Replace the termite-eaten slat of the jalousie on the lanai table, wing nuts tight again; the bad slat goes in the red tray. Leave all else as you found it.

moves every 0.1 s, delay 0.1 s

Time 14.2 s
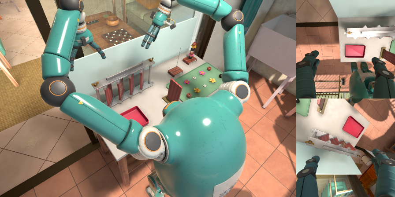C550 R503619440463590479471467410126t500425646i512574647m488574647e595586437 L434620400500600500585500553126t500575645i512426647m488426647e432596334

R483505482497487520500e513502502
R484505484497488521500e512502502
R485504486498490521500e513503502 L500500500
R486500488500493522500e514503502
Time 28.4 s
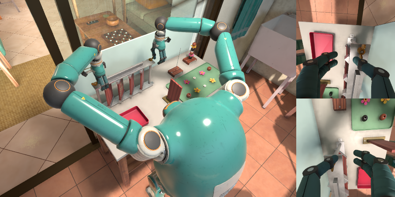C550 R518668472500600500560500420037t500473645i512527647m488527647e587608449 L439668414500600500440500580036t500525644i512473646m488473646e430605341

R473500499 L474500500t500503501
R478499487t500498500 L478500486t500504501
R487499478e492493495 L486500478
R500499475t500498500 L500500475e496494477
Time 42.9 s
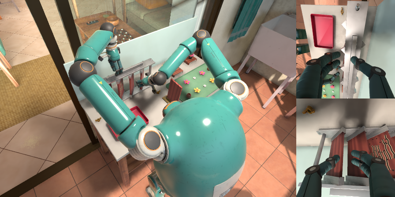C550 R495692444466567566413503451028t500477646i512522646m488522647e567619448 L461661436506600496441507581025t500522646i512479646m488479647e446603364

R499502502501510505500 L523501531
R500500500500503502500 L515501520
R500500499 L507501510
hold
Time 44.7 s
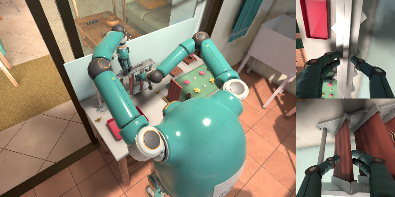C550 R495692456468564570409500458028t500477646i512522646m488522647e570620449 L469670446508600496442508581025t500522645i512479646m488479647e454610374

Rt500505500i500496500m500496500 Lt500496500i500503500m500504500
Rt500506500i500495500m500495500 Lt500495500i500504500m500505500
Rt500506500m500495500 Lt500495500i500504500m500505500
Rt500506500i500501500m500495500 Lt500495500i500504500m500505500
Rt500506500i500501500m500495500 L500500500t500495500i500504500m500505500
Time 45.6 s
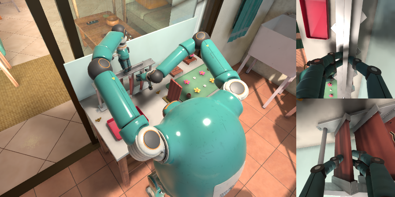C550 R495692456468564570409500459013t500486646i512521647m488513647e570620449 L469670446507600496442508581010t500514646i512486646m488487647e454610374

Rt500530482i500475489m500479489 Lt500485494i500509496m500511495
R500500500t500525486i500479491m500483491 Lt500473486i500518491m500521490
Rt500526485i500476490m500481490 Lt500466478i500525486m500528485
Rt500528483i500473488m500478488
R500498500t500529482i500472487m500477488 L500500500t500468479i500525486m500528485
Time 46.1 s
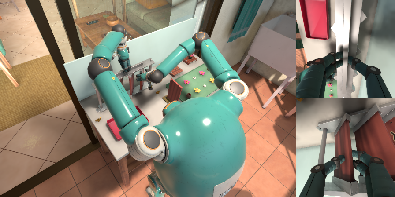C550 R495692456468564570409500459007t500490644i512519646m488510645e570620449 L469670446508600496442508581006t500511645i512488646m488488647e454610374

R500496500
R499494500
R499493500t500528482m500477487 L500499500
L501496500499500501500
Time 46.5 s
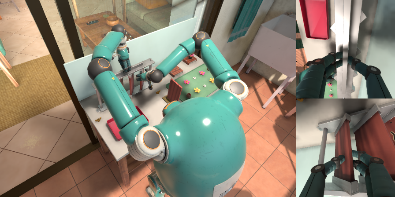C550 R495692456469564570409500459007t500491644i512519646m488510645e571620449 L469670446508600496442508581006t500511645i512488646m488488647e454610374

R500497501 L502492500498500503500
R500502501 L503488502496500505500
R500506501 L503485503495500507500
R501509501 L504484503494500507500
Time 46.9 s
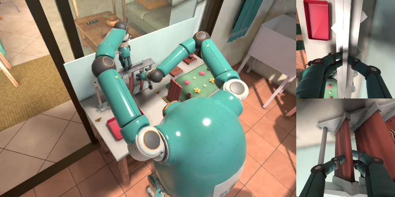C550 R495691456468563570409500459006t500491643i512519646m488510645e571620449 L470665447500600491442507581006t500511645i512488646m488488647e460609378

R502512502 L504484504494500507500
R502514503t500526484i500471486m500476487 L504484504494500507500
R503517503 L504484504495500506500
R504518504t500527483i500473488m500477488 L503488504497500504500
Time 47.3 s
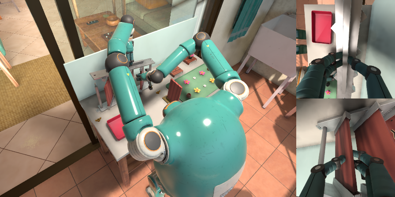C550 R495692457467562571409499459005t500493642i512519646m488511646e571621450 L471659447490598483441508580006t500511645i512488646m488488647e472609383

R504519504 L502493503498500503500
R504519504498499497500 L502493503
R504518504 L502492503500501501500
R504519505t500524486i500471487m500475487
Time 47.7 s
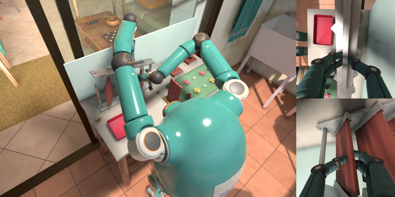C550 R496693457468562571409499460004t500495640i512521647m488513646e571622450 L471659448487597481441508580006t500511645i512488646m488488647e475610385

R505519505
R505520506 L500495502502500498500
R505522506 L499498501503500496500
R505521507 L498498501504500496500
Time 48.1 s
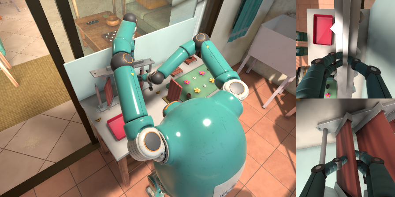C550 R496695458467562571409498459004t500497639i512522647m488514647e572623450 L471659447490598483441508580006t500511645i512488646m488488647e472609384

R505520507 L498497500504500496500
R505520507 L497497500503500496500
R504516505t500520488 L496496500503500495500
R502506500e497496498 L495495499504500495500
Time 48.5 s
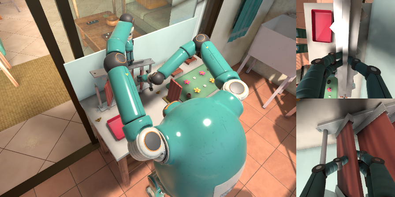C550 R496696458467562571409498459004t500498638i512523648m488515647e572624451 L471659447495599487441508581006t500511645i512488646m488488647e468608381

R499497496t500515492i500476490m500478490 L495495498504500495500
R499496496t500506497i500491497m500493497 L495495497504500496500
R499496496t500500499i500501500m500501500 L495495495504500496500
R500497494t500499499i500503500m500503500 L495498494504500495500
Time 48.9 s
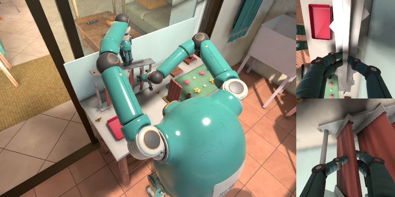C550 R496695458469564570408500460005t500497639i512523648m488515647e571622450 L471658448502600492442508581006t500511645i512488646m488488647e462606378

R499498490t500498500i500503500m500504500 L494501495504499495500
R499498483t500497500i500504500m500504500
R499496476t500488503i500502499m500505499 Li500525488
R500496475t500483505i500499499m500503500
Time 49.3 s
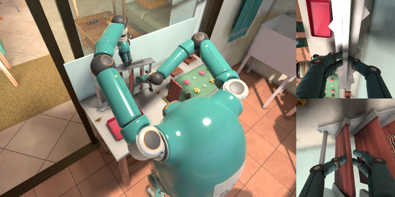C550 R495693451468564570409500458015t500491640i512528648m488520647e568621448 L470659447507600496442508581006t500511645i512488646m488488647e457606375

R500497478t500487505i500495499
R500498486m500501500
R500500494
R499501498499500500500t500499501i500498500
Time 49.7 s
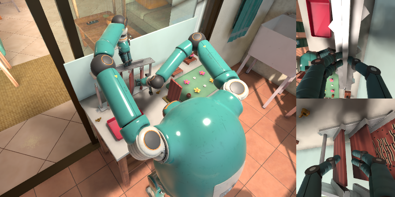C550 R495692445468564570409500459027t500478645i512523647m488522647e565620447 L470659447507600496442508581006t500511645i512488646m488488647e457606375

hold
R500500499t500499500
hold
hold
L497496498499500501500
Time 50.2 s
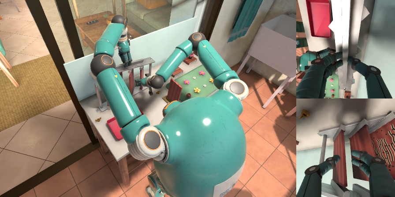C550 R495692445468565569409500459028t500477645i512522647m488522647e565620447 L470659447507600496442508581006t500511645i512488646m488488647e457606375

L498494499
L499493500498500502500
L500493500498500503500
L502495501498500502500
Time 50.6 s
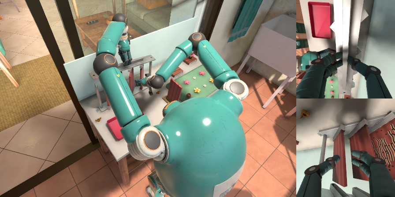C550 R495692445468565569409500459028t500477645i512522647m488522647e565620447 L470656447504600494442508581006t500511645i512487646m488488647e460606376

L502496502
L502498501499500501500
hold
hold
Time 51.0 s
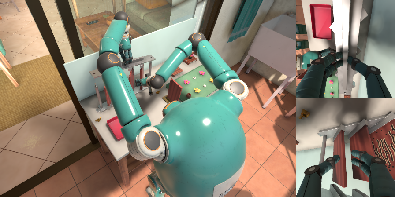C550 R495692445468565569409500459028t500477645i512522647m488522647e565620447 L471656447503600492442508581006t500511645i512488646m488488647e462606378

hold
hold
R500500503 L500499500501500499500
R499500507501500500500 L499498499501501497500
R499500512 L497496498502501495500
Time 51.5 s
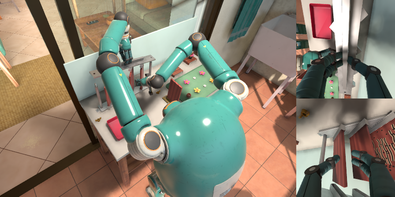C550 R495692446468564570409500458028t500477645i512522647m488522647e566620447 L471656447505600493442508581006t500511645i512488646m488488647e461606377

R498500516 L496495498503501494500
R498500519 L496495498503501494500
R499501518e507498503 L496495498503500494500
R499500514 L498496499502500495500
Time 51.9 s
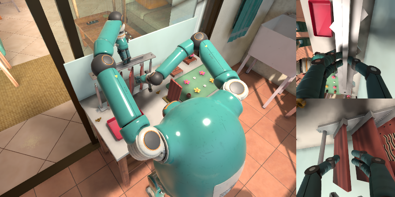C550 R495692453468564570409500459028t500477645i512522647m488522647e568621449 L469654447512599496444510582006t500511645i512488646m488488647e458606375

R499499508 L498497499502501496500
R500499504
R500500501 L500498499500500499500
hold
